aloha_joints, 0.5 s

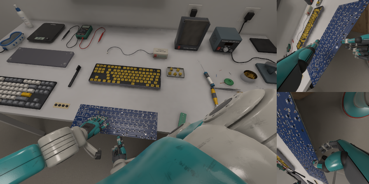R joints 12 16 -86 96 -43 -97 -74, 222 -50 1, 94 -35 0, 0 0 -100, 25, tips 10 14 82, 16 49 83, 4 48 82, -6 27 43, -14 26 39. L joints 70 34 -104 119 35 -55 48, 263 3 54, -7 9 -99, -60 79 12, 17, tips 37 -68 49, 18 -94 65, 3 -96 72, -11 -95 65, -26 -80 58. Torso joints 347. Head -38 56. Camera 97 -44 475, 44 -34 -83, -61 -79 0
[1.222, 0.591, -1.817, 2.074, 0.605, -0.956, 0.842, 0.26, 0.037, -0.068, 0.049, 0.018, -0.094, 0.065, 0.003, -0.096, 0.072, -0.011, -0.095, 0.065, -0.026, -0.080, 0.058, 0.211, 0.272, -1.499, 1.677, -0.747, -1.687, -1.284, 0.39, 0.010, 0.014, 0.082, 0.016, 0.049, 0.083, 0.004, 0.048, 0.082, -0.006, 0.027, 0.043, -0.014, 0.026, 0.039, 0.347, -0.662, 0.979]

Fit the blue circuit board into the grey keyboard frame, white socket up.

[1.517, 1.020, -1.839, 2.079, 1.176, -0.756, 0.252, 0.30, 0.037, -0.068, 0.049, 0.018, -0.094, 0.065, 0.003, -0.102, 0.066, -0.011, -0.096, 0.065, -0.027, -0.081, 0.056, 0.268, 0.316, -1.441, 1.681, -0.680, -1.624, -1.309, 0.35, 0.010, 0.014, 0.083, 0.016, 0.047, 0.083, 0.004, 0.047, 0.083, -0.006, 0.026, 0.043, -0.014, 0.026, 0.039, 0.347, -0.662, 0.979]
